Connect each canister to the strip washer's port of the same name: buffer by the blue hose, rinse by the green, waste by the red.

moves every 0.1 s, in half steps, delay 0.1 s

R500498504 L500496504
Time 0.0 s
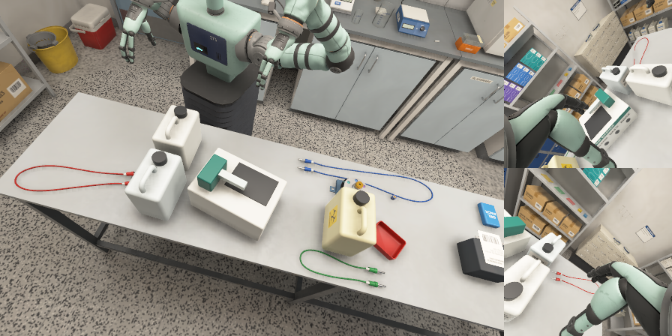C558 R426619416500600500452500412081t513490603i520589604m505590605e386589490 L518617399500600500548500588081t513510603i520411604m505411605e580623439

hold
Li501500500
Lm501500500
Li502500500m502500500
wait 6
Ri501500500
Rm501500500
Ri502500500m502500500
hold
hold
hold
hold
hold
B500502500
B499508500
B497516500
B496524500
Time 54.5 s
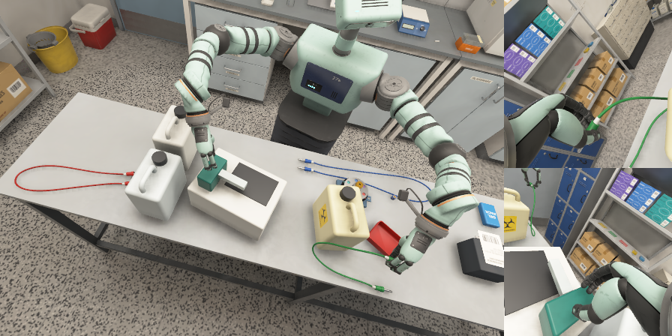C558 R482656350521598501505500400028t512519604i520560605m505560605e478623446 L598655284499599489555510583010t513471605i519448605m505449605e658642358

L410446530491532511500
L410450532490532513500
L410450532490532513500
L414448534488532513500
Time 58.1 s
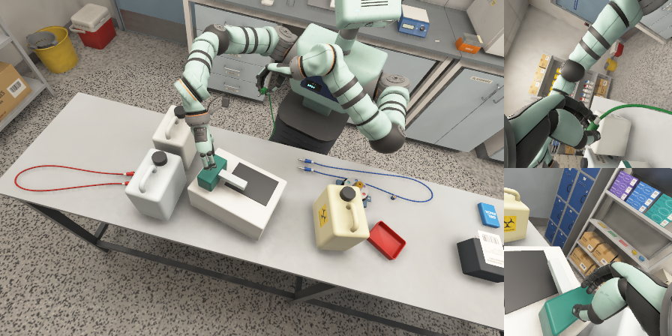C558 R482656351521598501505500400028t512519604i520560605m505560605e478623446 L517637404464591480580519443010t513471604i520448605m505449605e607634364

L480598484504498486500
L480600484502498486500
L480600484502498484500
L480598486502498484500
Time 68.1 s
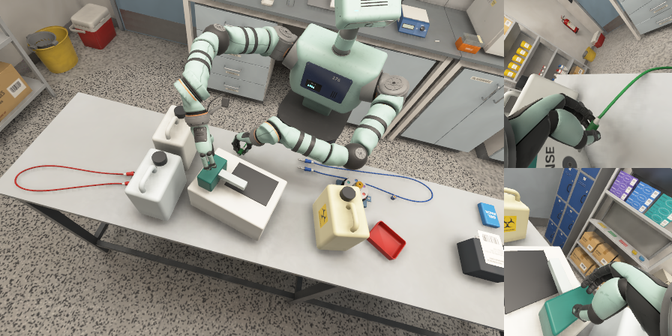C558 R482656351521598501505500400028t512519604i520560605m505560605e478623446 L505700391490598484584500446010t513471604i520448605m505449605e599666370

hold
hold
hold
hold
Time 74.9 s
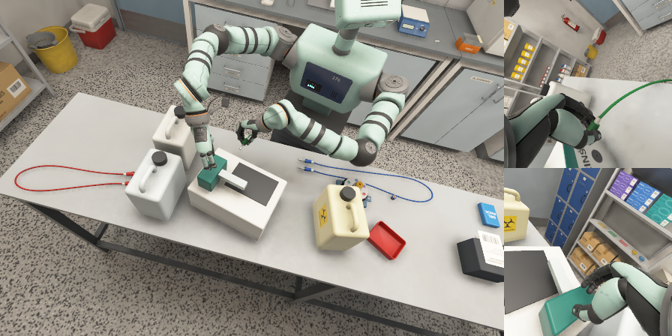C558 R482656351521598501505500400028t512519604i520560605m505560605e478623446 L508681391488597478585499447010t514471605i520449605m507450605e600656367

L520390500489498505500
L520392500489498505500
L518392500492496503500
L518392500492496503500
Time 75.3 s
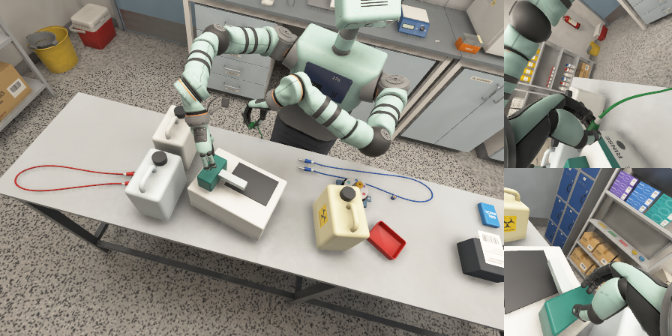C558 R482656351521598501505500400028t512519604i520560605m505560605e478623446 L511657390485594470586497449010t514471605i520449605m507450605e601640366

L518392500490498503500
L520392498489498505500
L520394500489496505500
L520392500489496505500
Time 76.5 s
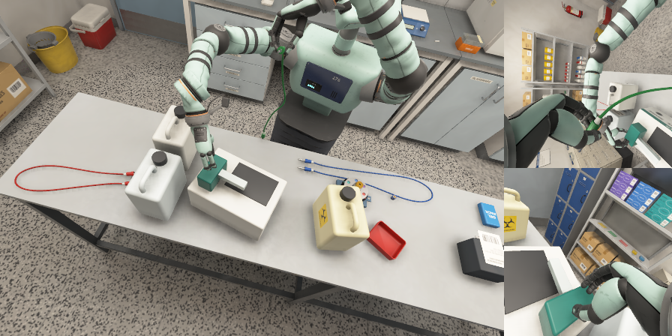C558 R482656351521598501505500400028t512519604i520560605m505560605e478623446 L522586388480583448589494456010t514471605i520449605m507450605e604596385

L522422486490498503500
L525446477492500501500
L528472465496504500500
L533490456496504498500
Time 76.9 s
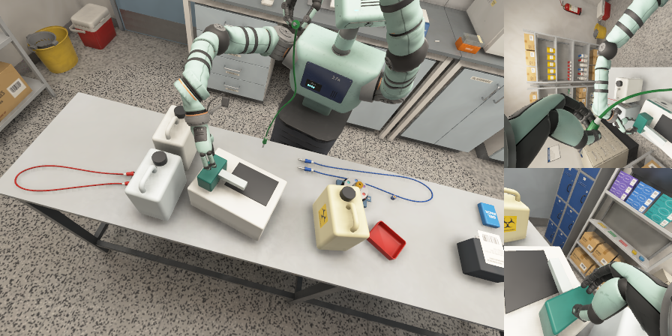C558 R482656351521598501505500400028t512519604i520560605m505560605e478623446 L526571385479580444589493456010t514471605i520449605m507450605e603588396

L534500450496504498500
L534502452498506498500
L533500456498506498500
L533500456498506498500
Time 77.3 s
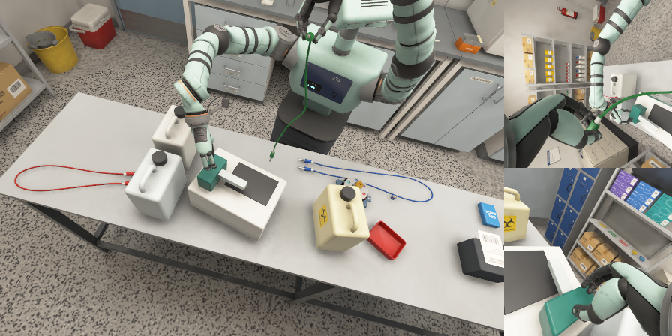C558 R482657350521598501505500400028t512519604i520560605m505560605e478623446 L533572373478579443587490452010t514471605i520449605m507450605e606589392

L531500455498506496500
L534502454498506496500
L534502454496506498500
L534502454496506498500
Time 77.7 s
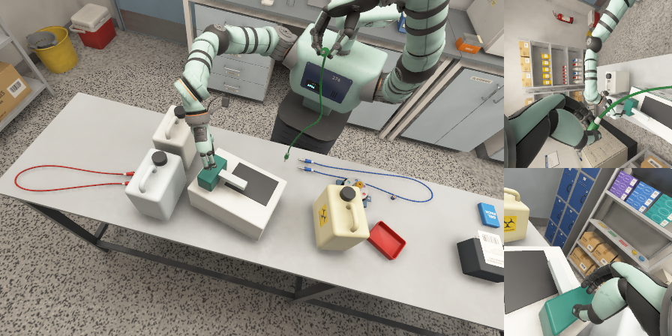C558 R482656351521598501505500400028t512519604i520560605m505560605e478623446 L539572362477579444584487448010t514471605i520449605m507450605e609590389

L531506457498504496500
L528514465500504496500
L522534480503506494500
L516556498505504494500
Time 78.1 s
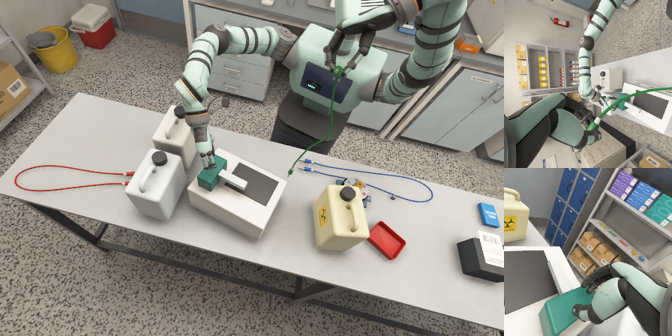C558 R482656351521598501505500400028t512519604i520560605m505560605e478623446 L545575353477580444582485444010t514471605i520449605m507450605e611591386

L511576513509504493500
L507592525513504491500
L504600533513504491500
L502600534513504491500
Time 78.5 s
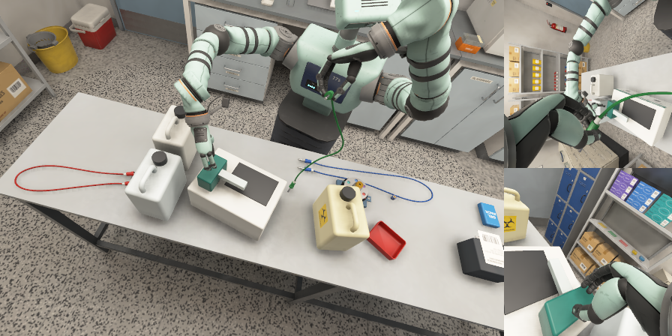C558 R482656350521598501505500400028t512519604i520560605m505560605e478623446 L547594356480584450579484441010t514471605i520449605m507450605e619604372

L502600534515504492500
L502600534515504492500
L502600532515504492500
L501600530515504492500
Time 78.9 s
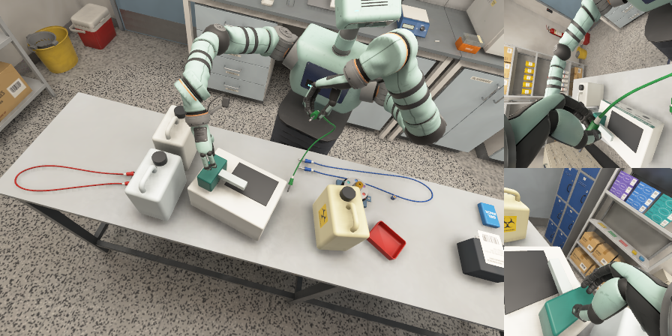C558 R482656351521598501505500400028t512519604i520560605m505560605e478623446 L547617363484589458577485437010t514471605i520449605m507450605e625618363

L494598532513504491500
L486594535513502493500
L470586535510500497500
L456580535510496499500i499507498m497511496
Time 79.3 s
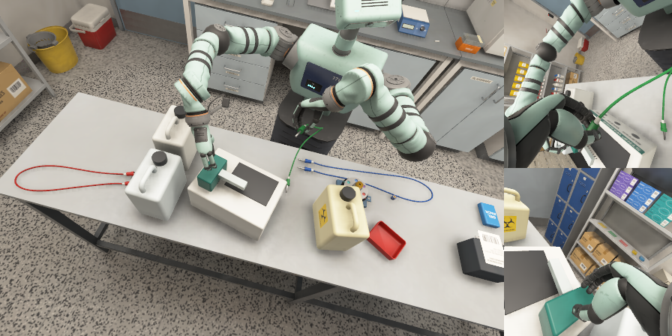C558 R482656350521598501505500400028t512519604i520560605m505560605e478623446 L544639370488594467575487435010t514471605i520449605m507450605e626631358

L446578536510494499500
L441578538508494501500
L439576537508494503500m500509496
L440574535508494503500
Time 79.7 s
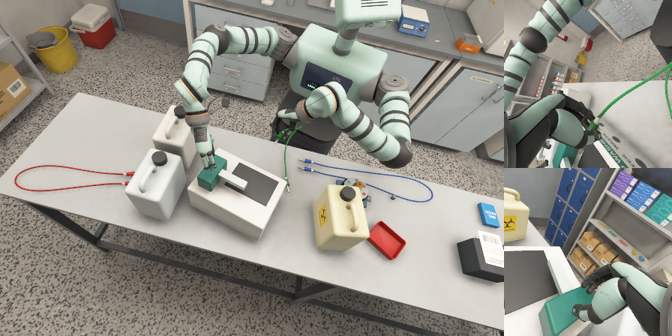C558 R482656351521598501505500400028t512519604i520560605m505560605e478623446 L532657378489596473577491437010t514471605i520448605m504450605e618643359

L440574535508494503500
L442574536508492503500
L442576536508492503500
L442576534506494503500
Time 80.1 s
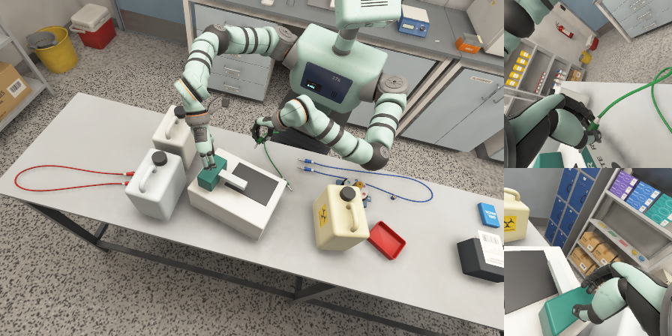C558 R482656351521598501505500400028t512519604i520560605m505560605e478623446 L518675386490597479581496441010t514471605i520448605m506450605e607654363

L446574528506494503500e458558535
L454572519506496503500
L467566506
L483556494500498502500
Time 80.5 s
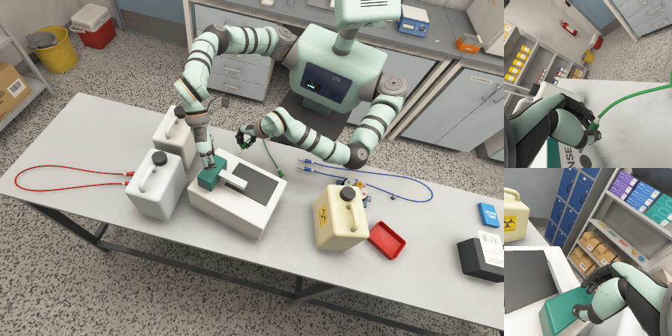C558 R481656351521598501505500400028t512519604i520560605m505560605e478623446 L506692392490598483583499444010t514471605i520448605m506450605e599666370

L493540491
L497522494
L500508496
hold
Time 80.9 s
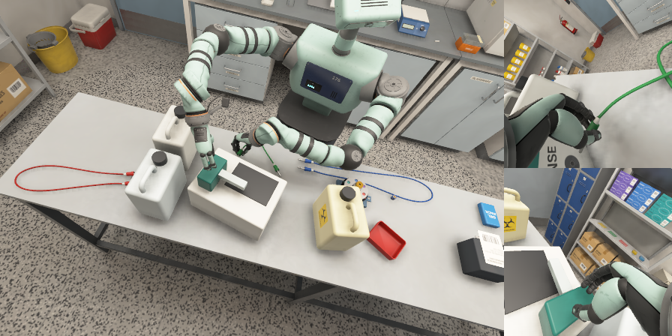C558 R482656351521598501505500400028t512519604i520560605m505560605e478623446 L504701390489598483583499444010t514471605i520448605m506450605e597672373

hold
R502514496 L500494496502502500500
R501530492 L497494490504506498500
R501530494 L495494489504506498500
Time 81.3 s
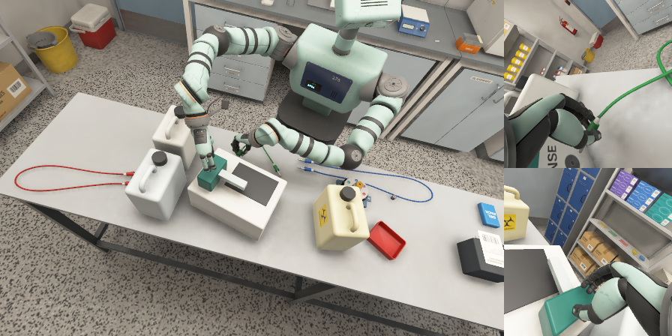C558 R481659350521598501505500400028t512519604i520560605m505560605e478624446 L504700390489598484582500443010t514471605i520448605m506450605e597672373

R502524498 L497494492502504498500
R504516502500498502500
R504512504 L504496500500502500500
R504512502502500500500
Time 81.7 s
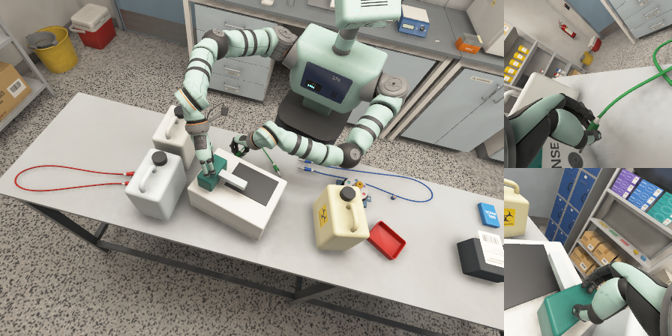C558 R481663349520598500505499400028t512519604i520560605m505560604e477626445 L503700388490598486581500441010t514471605i520448605m506450605e596670374

Rt501501501i500499500m500501502
Rt501508499i499496499m500498500
Rt502515496i499492498m500495499 Lt500481493m499510495
Rt502516496m500493499
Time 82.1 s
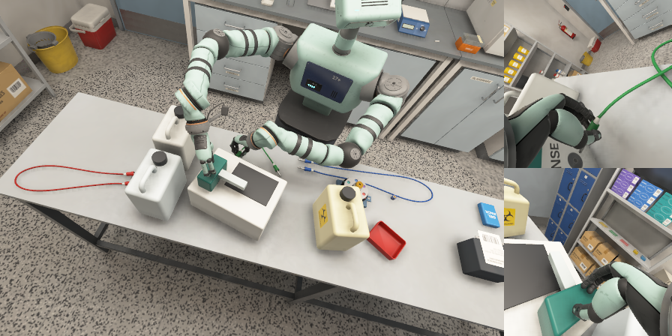C558 R481663349520598500505499400024t513522604i520557605m505559604e477627445 L503700388490598486580500440010t514471605i520448605m506450605e596671374

Rt501507498i500497499m500496500
Rt499488503i501506502m500503504 L500498500
Rm500506505
R501508506m500507505
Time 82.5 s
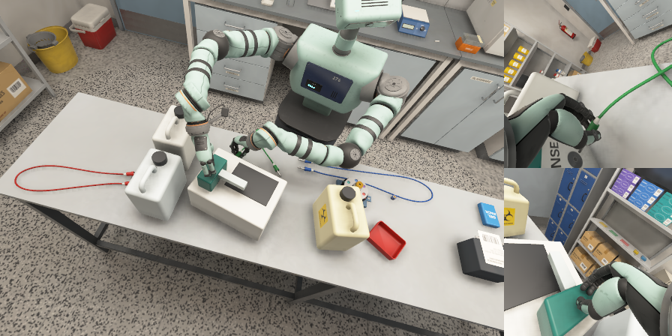C558 R481663349520598500505499400015t514528603i520556605m505555602e477627444 L503700388490599486580500440010t513471605i520449605m505450605e596671374

Rt499491501i500502500m500507504
Rt499493501m500507504
Rt499494501m500507504
R502516502m500508504
R502522502
